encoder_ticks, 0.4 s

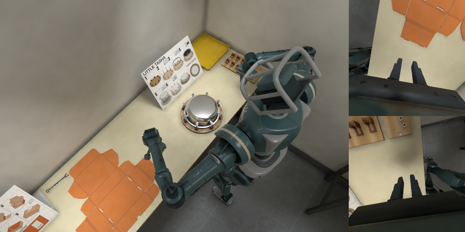R joints 53 67 -65 124 73 -89 133, 357 -277 117, 0 0 -100, -98 -19 0, 18. L joints 78 92 -85 115 87 -84 131, 339 441 165, 0 1 -100, 95 30 0, 26. Torso joints 474. Base. Camera -118 605 1381, 40 -27 -88, -65 -76 -6
2647,2814,1310,3460,2882,1032,3559,18,2939,3097,1077,3361,3037,1096,3540,26,474,0,0,2048

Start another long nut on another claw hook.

2585,2972,1329,3348,2936,1158,3335,18,2939,3096,1077,3361,3037,1095,3541,26,474,0,0,2048
